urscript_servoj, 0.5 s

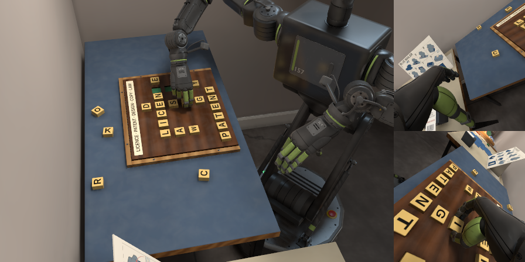R joints 76 110 -99 123 115 -43 -58, 271 -384 34, 0 0 -100, 60 80 0, 31, tips 15 25 124, 24 71 125, 6 71 125, -10 43 56, -22 42 51. L joints 99 58 -79 131 79 -74 46, 402 141 221, 1 0 -100, -87 50 -1, 96, tips 15 12 123, 21 -106 124, 4 -106 125, -13 -107 122, -28 -104 102. Torso joints 363. Base. Camera 1101 395 1016, -53 -46 -71, -66 75 0
servoj([1.3273, 1.9217, -1.7358, 2.1508, 1.9989, -0.7507, -1.0152]) # right
rq_move(172) # right
set_thumb([0.015, 0.025, 0.124]) # right
set_index([0.024, 0.071, 0.125]) # right
set_middle([0.006, 0.071, 0.125]) # right
set_ring([-0.010, 0.043, 0.056]) # right
set_little([-0.022, 0.042, 0.051]) # right
servoj([1.7292, 1.0123, -1.3769, 2.2781, 1.3857, -1.2953, 0.8003]) # left
rq_move(0) # left
set_thumb([0.015, 0.012, 0.123]) # left
set_index([0.021, -0.106, 0.124]) # left
set_middle([0.004, -0.106, 0.125]) # left
set_ring([-0.013, -0.107, 0.122]) # left
set_little([-0.028, -0.104, 0.102]) # left
set_torso([0.363])
set_base([0.000, 0.000, 0.0000])

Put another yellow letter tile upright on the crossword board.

servoj([1.3223, 1.8915, -1.6086, 2.1651, 1.9420, -0.7840, -0.7955]) # right
rq_move(145) # right
set_thumb([0.015, 0.020, 0.124]) # right
set_index([0.024, 0.075, 0.125]) # right
set_middle([0.006, 0.075, 0.125]) # right
set_ring([-0.010, 0.041, 0.060]) # right
set_little([-0.022, 0.040, 0.054]) # right
servoj([1.7287, 1.0116, -1.3772, 2.2768, 1.3856, -1.2949, 0.7996]) # left
set_base([0.000, 0.000, -0.0003])
